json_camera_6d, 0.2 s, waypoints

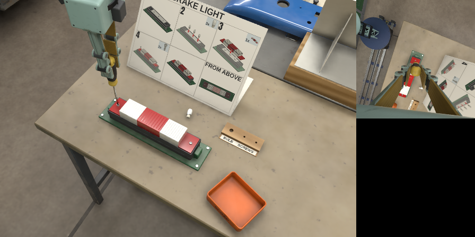R -183 -144 869, -3 55 83, 30 -79 54, 30. Camera 890, 3 -55 -83
{"arm": {"position": [-0.183, -0.144, 0.869], "rotation": [-0.954, -0.265, 0.142, 0.299, -0.789, 0.537], "gripper": 0.030}}

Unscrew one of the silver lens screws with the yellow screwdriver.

{"arm": {"position": [-0.183, -0.144, 0.870], "rotation": [-0.998, 0.036, -0.059, -0.062, -0.832, 0.552], "gripper": 0.022}}
